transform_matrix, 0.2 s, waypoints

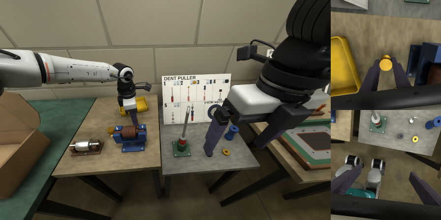R 280 -200 214, 0 0 -100, 0 -100 0, 128. L 554 95 36, 0 0 -100, -98 -18 0, 31. Base. Camera 152 -10 475, 73 -9 -68, -12 -99 0
right matrix: 1.000 0.000 0.000 0.280 0.000 -1.000 0.000 -0.200 0.000 0.000 -1.000 0.214; gripper: 0.128
left matrix: 0.181 -0.984 0.000 0.554 -0.984 -0.181 0.000 0.095 0.000 0.000 -1.000 0.036; gripper: 0.031
base: 0.000 0.000 0.000

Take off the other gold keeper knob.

right matrix: 1.000 0.000 0.000 0.280 0.000 -1.000 0.000 -0.200 0.000 0.000 -1.000 0.213
left matrix: 0.180 -0.984 0.000 0.553 -0.984 -0.180 0.000 0.096 0.000 0.000 -1.000 0.034; gripper: 0.050
